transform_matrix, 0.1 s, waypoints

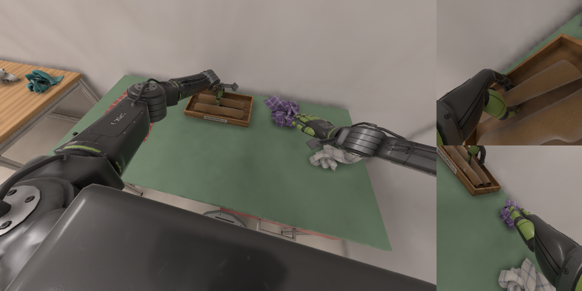R 489 -223 956, 14 0 -99, 93 35 13, 29, tips 55 104 74, 27 143 97, 4 154 102, -18 145 98, -40 123 85. L 719 177 875, 4 0 -100, -100 -3 -4, 41, tips 15 -16 125, 25 -73 127, 7 -71 126, -10 -41 63, -21 -40 57. Base. Head 15 58. Camera 91 17 1433, 51 14 -85, 26 -97 0
right matrix: -0.344 0.928 0.141 0.489 0.938 0.347 -0.002 -0.223 -0.051 0.132 -0.990 0.956; gripper: 0.029; thumb: 0.055 0.104 0.074; index: 0.027 0.143 0.097; middle: 0.004 0.154 0.102; ring: -0.018 0.145 0.098; little: -0.040 0.123 0.085
left matrix: 0.025 -0.999 0.039 0.719 -1.000 -0.025 0.004 0.177 -0.003 -0.039 -0.999 0.875; gripper: 0.041; thumb: 0.015 -0.016 0.125; index: 0.025 -0.073 0.127; middle: 0.007 -0.071 0.126; ring: -0.010 -0.041 0.063; little: -0.021 -0.040 0.057
base: 0.000 0.000 0.000
head: 0.260 1.012

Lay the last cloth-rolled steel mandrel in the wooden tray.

right matrix: -0.344 0.928 0.141 0.490 0.938 0.347 -0.002 -0.223 -0.051 0.131 -0.990 0.956; thumb: 0.056 0.104 0.074; index: 0.027 0.142 0.098; ring: -0.018 0.145 0.097; little: -0.040 0.122 0.086
left matrix: 0.026 -0.999 0.032 0.716 -1.000 -0.025 0.001 0.177 0.000 -0.032 -0.999 0.874; gripper: 0.053; thumb: 0.015 -0.013 0.125; index: 0.023 -0.081 0.125; middle: 0.006 -0.082 0.125; ring: -0.010 -0.040 0.066; little: -0.021 -0.040 0.058
base: -0.001 0.000 0.000
head: 0.256 1.012
